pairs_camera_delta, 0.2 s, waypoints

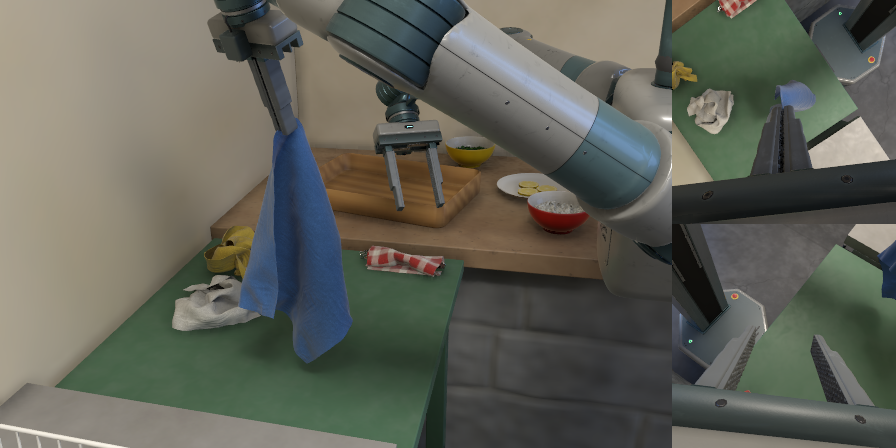R 163 -43 1336, 14 94 -32, -98 9 -17, 70. L -74 -146 994, 25 77 58, 74 24 -63, 2. Base. Camera 694, -4 -92 -39

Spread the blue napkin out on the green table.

R: position x=+4 y=+3 z=-7 rotation rx=-15.4 ry=+14.9 rz=+5.0 | L: position x=+78 y=-53 z=-12 rotation rx=+4.5 ry=-11.8 rz=-9.3 grip=-2 | base forward=+0 left=+0 turn_left=+0.0
